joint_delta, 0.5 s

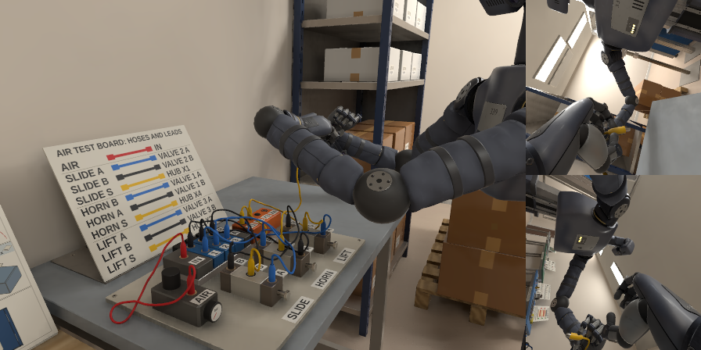R joints 27 38 -8 89 155 -97 -119, 434 -200 1094, 11 99 -6, -76 12 64, 14, tips 17 27 107, 17 68 107, 7 44 74, -10 40 66, -21 39 60. L joints 65 13 -50 72 127 -87 -102, 486 -78 1057, -9 -73 -68, 79 36 -50, 1, tips 18 -35 106, 21 -56 108, 6 -45 63, -10 -43 56, -22 -42 51. Torso joints 677. Base. Camera 448 938 1251, 18 -95 -25, -98 -19 0

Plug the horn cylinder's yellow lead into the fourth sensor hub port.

R486508529510504502514501t500500500i501500501m500500500r500500500l500500500 L496582489639373686633499t501488494i500512493m500500500r500500500l500500500
